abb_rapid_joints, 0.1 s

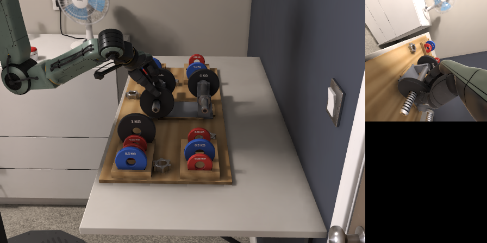R joints 47 -1 121 45 -95 -104, 478 -207 130, 49 -29 -82, 51 86 0, 9, tips 19 41 148, 30 69 149, 8 69 149, -14 51 68. Torso joints 787. Base. Camera -144 -1385 738, 46 75 -48, 85 -52 1
MoveAbsJ [47.0,-1.0,120.6,45.0,-95.0,-103.7], vmax, fine, tool0;
g_MoveTo 8.9;
Set_thumb [19.4,40.9,148.3];
Set_index [30.0,68.9,149.0];
Set_middle [7.9,69.0,149.4];
Set_ring [-13.6,51.3,67.6];
Set_torso [787.1];
Set_base [0.0,0.0,0.0];

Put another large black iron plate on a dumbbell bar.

MoveAbsJ [47.0,-1.0,120.7,45.0,-95.1,-103.7], vmax, fine, tool0;
g_MoveTo 9.9;
Set_thumb [19.5,40.6,148.3];
Set_index [30.1,69.8,149.1];
Set_middle [8.1,69.9,149.4];
Set_ring [-13.6,50.5,68.0];
